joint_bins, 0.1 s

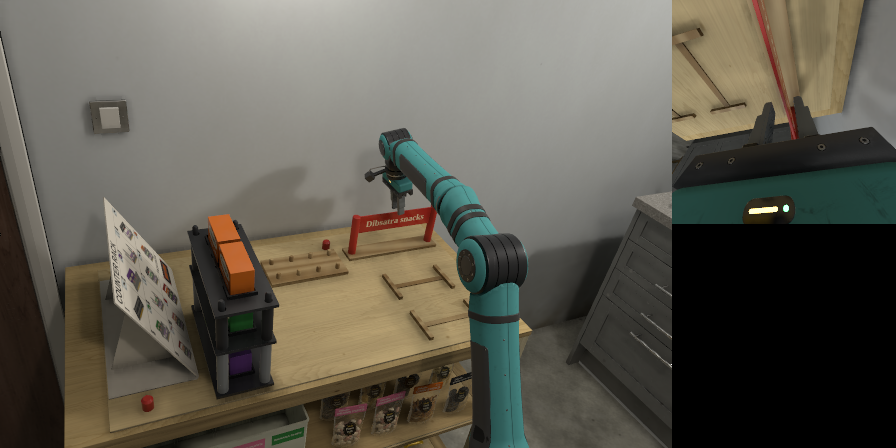R joints -1 24 69 -12 86 84, 902 -36 163, 3 -21 -98, 99 13 0, 28. Camera -411 613 985, 80 -28 -53, -26 -96 10

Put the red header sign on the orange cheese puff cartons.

128 128 131 128 125 128 64
